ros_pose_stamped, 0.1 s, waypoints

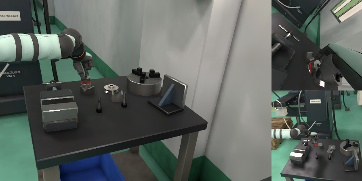R 483 253 886, 28 -4 -96, 29 96 5, 31, tips 15 24 124, 23 70 125, 5 71 125, -12 41 57, -27 39 52. Base. Camera 222 -706 1291, 43 80 -42, 89 -44 8
pose: {position: {x: 0.4833, y: 0.2528, z: 0.8859}, orientation: {x: 0.150, y: 0.978, z: 0.003, w: 0.143}}
gripper: {position: 0.0310}
thumb: {thumb_x: 0.0148, thumb_y: 0.0243, thumb_z: 0.1239}
index: {index_x: 0.0225, index_y: 0.0696, index_z: 0.1250}
middle: {middle_x: 0.0050, middle_y: 0.0711, middle_z: 0.1247}
ring: {ring_x: -0.0116, ring_y: 0.0412, ring_z: 0.0571}
little: {little_x: -0.0274, little_y: 0.0387, little_z: 0.0519}
base: {forward: 0.0000, left: 0.0000, turn_left: 0.000}

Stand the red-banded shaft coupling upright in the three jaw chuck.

pose: {position: {x: 0.5157, y: 0.2453, z: 0.9097}, orientation: {x: 0.260, y: 0.955, z: -0.013, w: 0.143}}
gripper: {position: 0.0165}
thumb: {thumb_x: 0.0171, thumb_y: 0.0450, thumb_z: 0.1180}
index: {index_x: 0.0216, index_y: 0.0613, index_z: 0.1230}
middle: {middle_x: 0.0050, middle_y: 0.0614, middle_z: 0.1215}
ring: {ring_x: -0.0115, ring_y: 0.0418, ring_z: 0.0558}
little: {little_x: -0.0272, little_y: 0.0387, little_z: 0.0517}
